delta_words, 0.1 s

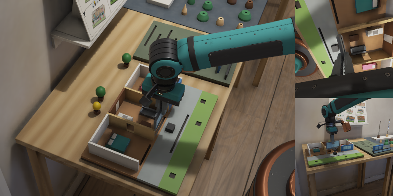R 89 961 796, 3 100 8, -92 0 39, 5. Camera 1830, 4 75 66, 100 -5 0

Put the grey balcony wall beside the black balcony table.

R right 1 down 15 away 3 tipnear 3 tipleft 2 close 5
